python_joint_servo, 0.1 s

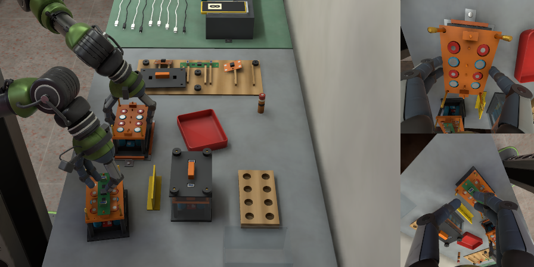R joints -7 -28 138 -17 -74 -154, 338 -221 172, 0 0 -100, -94 34 0, 23, tips 0 -20 145, 12 19 147, -12 20 147. L joints -43 -26 121 -32 -72 -123, 306 85 79, -1 -1 -100, 98 18 -1, 81, tips 0 48 145, 12 -50 147, -12 -50 147. Torso joints 783. Base. Camera 685 -898 1004, -14 71 -69, 98 19 0
right.servo_j([-0.121, -0.488, 2.402, -0.304, -1.285, -2.681])
right.gripper.move(0.023)
right.move_thumb(0.000, -0.020, 0.145)
right.move_index(0.012, 0.019, 0.147)
right.move_middle(-0.012, 0.020, 0.147)
left.servo_j([-0.751, -0.450, 2.108, -0.564, -1.250, -2.143])
left.gripper.move(0.081)
left.move_thumb(0.000, 0.048, 0.145)
left.move_index(0.012, -0.050, 0.147)
left.move_middle(-0.012, -0.050, 0.147)
torso.move(0.783)
base.move(0.000, 0.000, 0.000)

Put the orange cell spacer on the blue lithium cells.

right.move_index(0.012, 0.020, 0.147)
left.servo_j([-0.750, -0.449, 2.107, -0.563, -1.248, -2.142])
left.gripper.move(0.066)
left.move_thumb(0.000, 0.040, 0.146)
left.move_index(0.012, -0.042, 0.148)
left.move_middle(-0.012, -0.042, 0.148)
